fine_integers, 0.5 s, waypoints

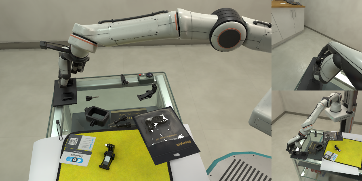R 800 516 919, 14 33 -93, 83 -56 -7, 8, tips 25 46 155, 25 86 157, 9 64 89, -15 60 80, -31 59 73. Camera 60 905 1565, 50 -56 -66, -74 -67 0
80005,51554,91906,-25536,-13432,-4134,803,2455,4569,15454,2501,8632,15658,932,6371,8901,-1456,6018,7982,-3102,5940,7253

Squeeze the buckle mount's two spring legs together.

79585,50925,92005,-25547,-13412,-4135,0,2658,6263,14650,2803,6930,14752,935,6375,8888,-1488,6065,7933,-3039,5930,7248
